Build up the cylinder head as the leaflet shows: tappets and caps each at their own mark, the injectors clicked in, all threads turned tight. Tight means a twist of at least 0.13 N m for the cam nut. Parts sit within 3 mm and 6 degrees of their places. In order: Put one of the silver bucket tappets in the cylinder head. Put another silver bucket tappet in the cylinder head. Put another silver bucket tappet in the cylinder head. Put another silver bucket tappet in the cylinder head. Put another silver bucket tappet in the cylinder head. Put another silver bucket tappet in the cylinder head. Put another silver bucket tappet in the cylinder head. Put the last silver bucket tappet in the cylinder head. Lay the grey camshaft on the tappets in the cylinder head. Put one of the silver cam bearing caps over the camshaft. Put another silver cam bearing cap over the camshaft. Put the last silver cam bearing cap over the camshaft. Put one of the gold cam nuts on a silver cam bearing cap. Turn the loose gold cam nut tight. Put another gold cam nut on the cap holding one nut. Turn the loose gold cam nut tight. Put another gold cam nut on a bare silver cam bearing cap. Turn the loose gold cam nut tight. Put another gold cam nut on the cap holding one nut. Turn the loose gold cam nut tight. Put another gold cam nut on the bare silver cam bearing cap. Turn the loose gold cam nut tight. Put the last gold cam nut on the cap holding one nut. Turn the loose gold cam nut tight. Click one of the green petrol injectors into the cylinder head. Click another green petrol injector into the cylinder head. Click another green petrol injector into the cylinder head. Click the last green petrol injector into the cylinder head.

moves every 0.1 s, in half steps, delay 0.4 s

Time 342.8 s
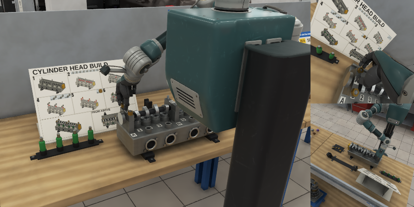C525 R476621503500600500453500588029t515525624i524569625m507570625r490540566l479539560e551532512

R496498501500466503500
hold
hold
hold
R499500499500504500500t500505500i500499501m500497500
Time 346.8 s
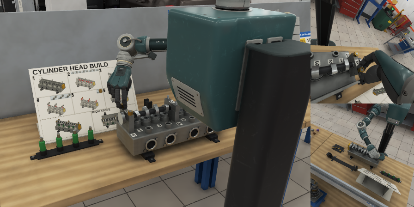C525 R476621504501600500468501405007t511538624i526558626m506561626r490543556l478542551e554562510

R493496501500550503500
R494496503i499496499
hold
hold
Rt501506498i499498499m500497499
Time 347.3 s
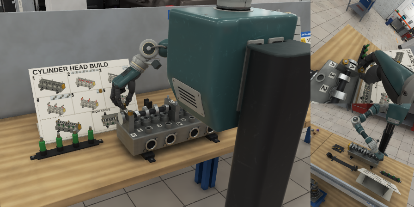C525 R476621503500600499408500461007t509537624i525557626m506561626r490543556l478542551e576561513

R494498503503498500500t499500500i499500500m500501500
R494498503503496500500t500499500i499501500
R496498504503492500500t500499500i499502500m500502500
R497498503503482500500t500499499i500502499m500503500
R500500500501468499500t500499499i500501499m500504500
R500502497501446499500t503491500i499507499m500508500r500498504l501498502
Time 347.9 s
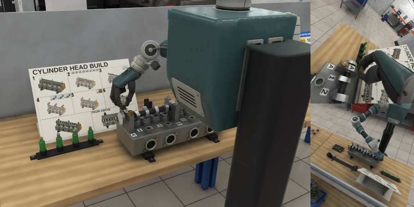C525 R476621503500600499407499464008t509536624i525558626m506561626r490543556l478542551e578560514

R499502499501426499500t504490500i499510499m500507500r500499503l500499503
R497500497501404499500t505492501i499509499m500504500r500498507l501498506
R496500496501390499500i499503500r500500504l500499504
R495500494503382500500i499499501m500499500r500500504
R497500494503382500500t501500500r500500502l500500502
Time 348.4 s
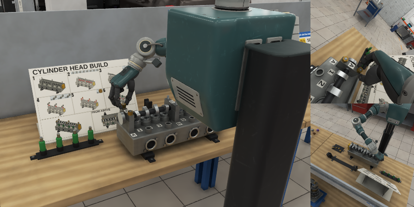C525 R475621504500600500421500439022t510530624i525565625m506568626r490542558l478541552e574561513

R500500494501382499500i500498500r500500502
R500502494501382499500r500500502
R499502496501382499500t501500500l501500501
R500502494504382499500r500499501
R502502496504382499500m501500500r500499501
